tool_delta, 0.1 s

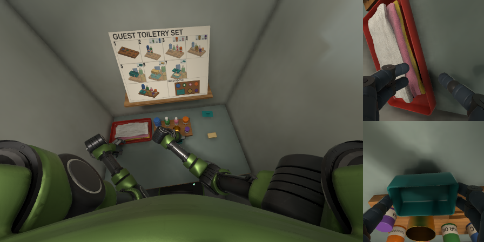R -41 836 321, 3 98 22, -99 5 -10, 89, tips 0 -53 145, 12 53 146, -12 53 147. L -415 817 263, 15 85 51, -24 53 -82, 43, tips 0 31 146, 12 -29 146, -12 -30 147. Base. Head 0 60. Camera 1711, 0 87 50, 100 0 0

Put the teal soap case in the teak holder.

R495545500499500497485t500513500i500489500m500490500 L500500500500500500501t500500500i500500500m500499500 B500500500 E501500
